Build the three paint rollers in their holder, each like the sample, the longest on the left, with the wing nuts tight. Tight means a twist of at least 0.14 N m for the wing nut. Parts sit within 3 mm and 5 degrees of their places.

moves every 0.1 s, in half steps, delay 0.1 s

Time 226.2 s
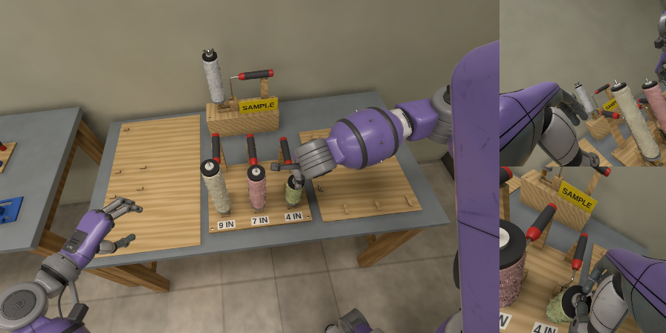C557 R525666343496598483516517597007t517531607i518563608m507543574r490540566e597603343 L426638302531581550480557420051t515486624i524420625m506421625r490460566e451633207

hold
hold
hold
R500500498500548500500e470504496
R501500496500580500500e450504494
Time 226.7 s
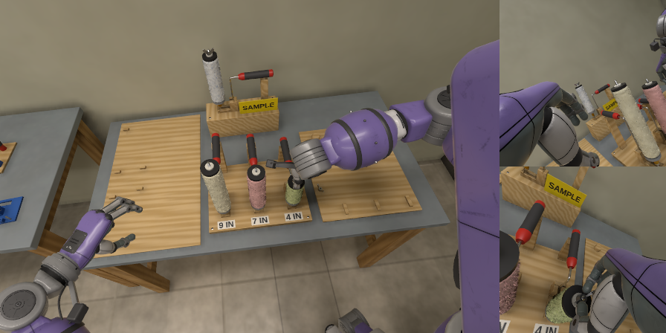C557 R526666343495598483526517595007t517531607i518563608m507543574r490540566e593604343 L426637302531581551480557421051t515486624i524420625m506421625r490460566e451633207

R498498498498518498500
R500494500498434498500
R502490502500392500500e562474507
R502488502500382500500t500499500e573472505
R499486504500382500500e573476501
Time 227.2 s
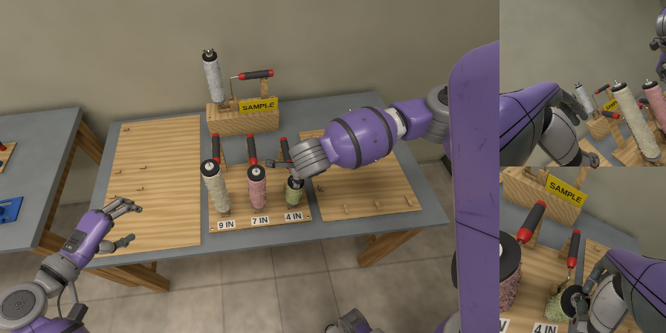C557 R526664343500598482500518598005t518533606i518562608m507543574r490540566e600600344 L426637302531581551480557421051t515486624i524420625m506421625r490460566e451632207

R498488502498382500500e574484499
R498488502498384502500e562488497
R498490502498386502500e548492496
R498492502500390502500e531496496
R496496501500394502500e513500499
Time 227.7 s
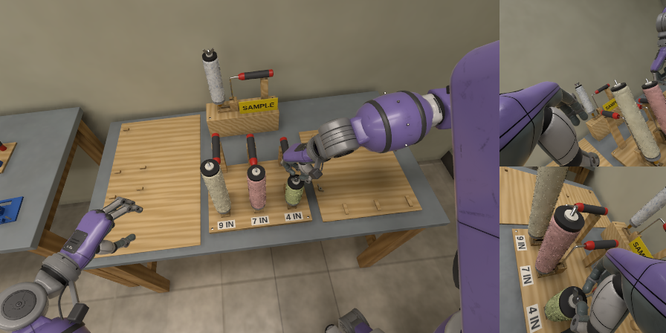C557 R526662344516598489419519556006t518532606i518562608m507543574r490540566e612597343 L426637302531581550480557421051t515486624i524420625m506421625r490460566e451633207

R496500501500398502500
R496498501498398502500
R498500500498396500500
R498500500500390500500
R496502497500386500500e438516501
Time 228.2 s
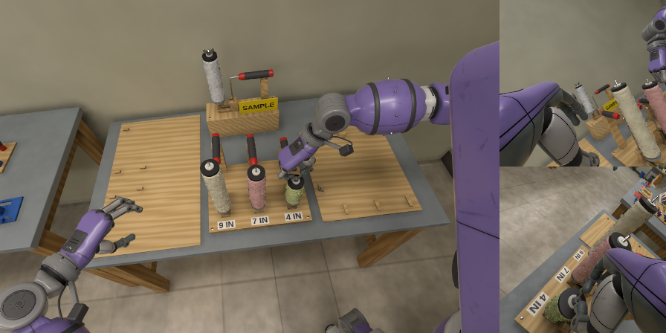C557 R525661345516598508412518456007t518532606i518562608m507543574r490540566e608601344 L426637302531581551480557421051t515486624i524420625m506421625r490460566e451633207

R497506495500384500500
R499512496500382500500
R501524496500382498500e420512493
R500522500500426498500
R500516502500516498500
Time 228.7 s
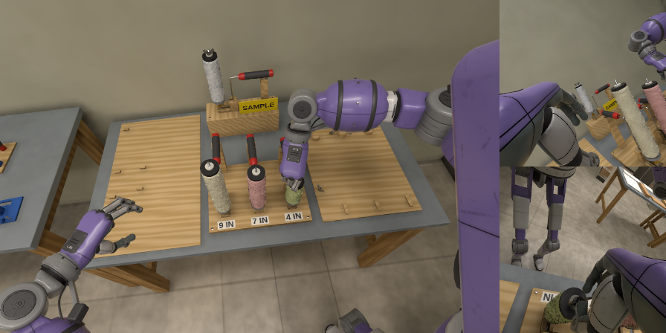C557 R524664344502599517485517403007t518532606i518562608m507543574r490540566e593604343 L426638302531581550480557420051t515486624i524420625m506421625r490460566e451633207

R501508504502586498500
R503504505502614500500e574494505
R501500504502618502500
R502500502502618502500
R502500502500612502500e555478499
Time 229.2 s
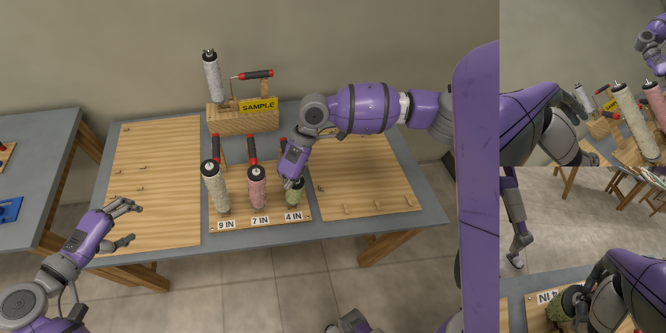C557 R525666345513598513431518430007t518531606i518563608m507543574r490540566e604604343 L426637302531581551480557421051t515486624i524420625m506421625r490460566e451632208

R502500500500606502500
R502500500502600502500
R502498498502594502500e515476499
R502498498500592502500
R502500498500598502500
